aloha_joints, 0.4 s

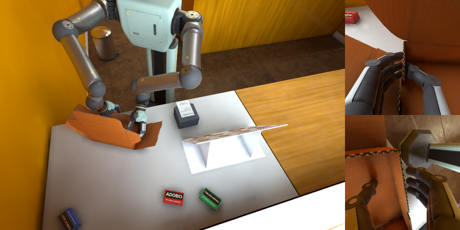R joints 101 5 -126 74 -69 39 -26, 507 -62 822, -36 -1 -93, -93 -4 36, 59, tips 0 -61 145, 23 15 145, 0 15 144, -23 16 144. L joints 87 20 -117 109 -75 -70 -77, 606 118 832, 84 11 -52, 13 -99 -1, 0, tips 0 9 144, 23 -6 146, 0 -6 146, -23 -5 146. Torso joints 676. Base. Camera 987 420 1713, -55 -15 -82, -32 95 4
[1.517, 0.346, -2.050, 1.902, -1.315, -1.217, -1.348, 0.00, 0.000, 0.009, 0.144, 0.023, -0.006, 0.146, 0.000, -0.006, 0.146, -0.023, -0.005, 0.146, 1.760, 0.083, -2.194, 1.284, -1.199, 0.685, -0.462, 0.47, 0.000, -0.061, 0.145, 0.023, 0.015, 0.145, 0.000, 0.015, 0.144, -0.023, 0.016, 0.144, 0.676, 0.000, 0.000, 0.000]

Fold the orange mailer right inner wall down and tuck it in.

[1.505, 0.338, -2.061, 1.894, -1.314, -1.252, -1.335, 0.00, 0.000, -0.018, 0.127, 0.023, 0.008, 0.139, 0.000, 0.011, 0.139, -0.023, 0.012, 0.138, 1.747, 0.065, -2.213, 1.246, -1.203, 0.717, -0.491, 0.92, 0.000, -0.079, 0.142, 0.023, 0.056, 0.147, 0.000, 0.056, 0.147, -0.023, 0.055, 0.147, 0.675, 0.000, 0.000, 0.000]
